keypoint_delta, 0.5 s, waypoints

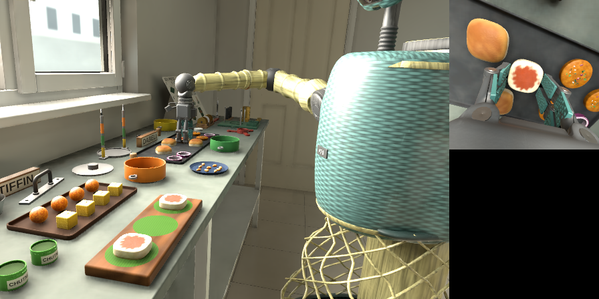R -159 305 1396, 1 100 0, 17 -1 99, 63. Camera 331, 1 24 97, 100 -5 0

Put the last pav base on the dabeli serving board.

R501499500503501517497501481
